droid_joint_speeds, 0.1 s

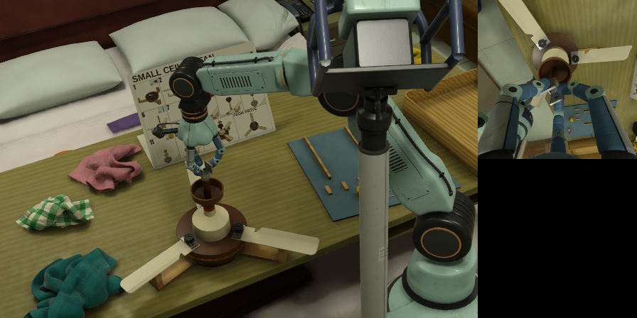R joints -44 26 72 -6 76 93, 405 381 283, 0 -1 -100, 67 -74 0, 20, tips 0 -22 146, 8 5 141, -18 13 146. Torso joints 266. Base. Camera -707 728 1290, 70 -28 -65, -42 -91 -6

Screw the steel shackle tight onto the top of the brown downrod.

[-0.03, -0.01, 0.01, 0.02, -0.03, -2.14, 0.97, 0.000, 0.012, 0.000, 0.000, 0.000, 0.000, 0.000, -0.010, 0.009, 0.000, 0.000, 0.000, 0.00]
